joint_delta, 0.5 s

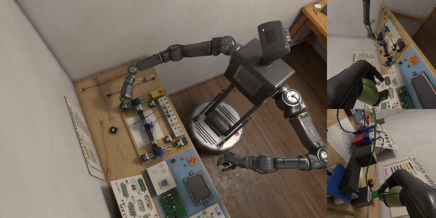R joints 53 45 -39 40 123 -49 -115, 675 -425 86, 67 1 -74, 40 84 37, 0, tips 10 46 123, 17 55 127, 7 45 63, -10 43 56, -22 41 51. L joints 85 72 -78 110 103 -44 -71, 516 249 246, 67 -1 -74, 0 100 -1, 11, tips 15 -28 124, 15 -66 126, 6 -43 74, -10 -40 66, -21 -39 59. Torso joints 463. Base. Camera 881 167 1424, -27 -28 -92, -77 64 3

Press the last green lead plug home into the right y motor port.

R501490497480497494491500t507510497i502483493m500500500r500500500l500500500 L500498500498500499500501t500500500i500500500m500500500r500500500l501499499 B500500500
